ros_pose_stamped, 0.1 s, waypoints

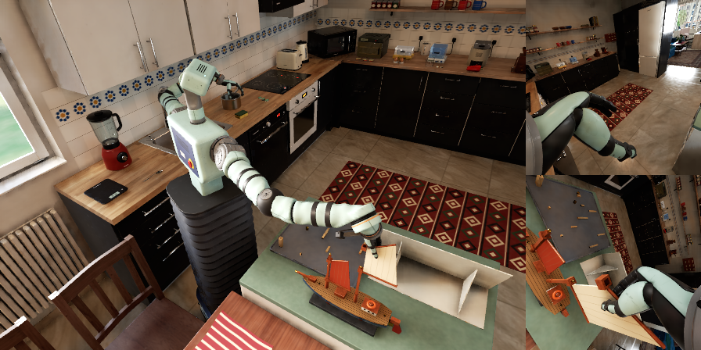R 176 -808 379, 0 -39 -92, 84 49 -21, 0, tips 13 32 105, 14 42 103, 4 41 102. L 401 401 479, 0 -57 -82, -100 0 0, 62, tips 13 -2 105, 20 -77 106, 5 -77 106. Base. Camera -430 -1172 1164, 42 69 -58, 82 -56 -7
right_pose: {position: {x: 0.1761, y: -0.8083, z: 0.3789}, orientation: {x: 0.472, y: 0.859, z: -0.175, w: 0.098}}
right_gripper: {position: 0.0000}
right_thumb: {thumb_x: 0.0131, thumb_y: 0.0323, thumb_z: 0.1049}
right_index: {index_x: 0.0145, index_y: 0.0422, index_z: 0.1032}
right_middle: {middle_x: 0.0039, middle_y: 0.0406, middle_z: 0.1017}
left_pose: {position: {x: 0.4014, y: 0.4010, z: 0.4792}, orientation: {x: 0.673, y: -0.676, z: 0.212, w: 0.210}}
left_gripper: {position: 0.0622}
left_thumb: {thumb_x: 0.0129, thumb_y: -0.0020, thumb_z: 0.1046}
left_index: {index_x: 0.0196, index_y: -0.0769, index_z: 0.1057}
left_middle: {middle_x: 0.0051, middle_y: -0.0768, middle_z: 0.1055}
base: {forward: 0.0000, left: 0.0000, turn_left: 0.000}

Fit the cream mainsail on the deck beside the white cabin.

right_pose: {position: {x: 0.1761, y: -0.8083, z: 0.3389}, orientation: {x: 0.480, y: 0.854, z: -0.173, w: 0.101}}
right_thumb: {thumb_x: 0.0144, thumb_y: 0.0510, thumb_z: 0.0973}
right_index: {index_x: 0.0170, index_y: 0.0313, index_z: 0.0987}
right_middle: {middle_x: 0.0041, middle_y: 0.0356, middle_z: 0.0986}
left_pose: {position: {x: 0.4014, y: 0.4008, z: 0.4793}, orientation: {x: 0.673, y: -0.676, z: 0.213, w: 0.211}}
left_gripper: {position: 0.0625}
left_thumb: {thumb_x: 0.0130, thumb_y: -0.0015, thumb_z: 0.1050}
left_index: {index_x: 0.0195, index_y: -0.0770, index_z: 0.1057}
left_middle: {middle_x: 0.0050, middle_y: -0.0769, middle_z: 0.1055}
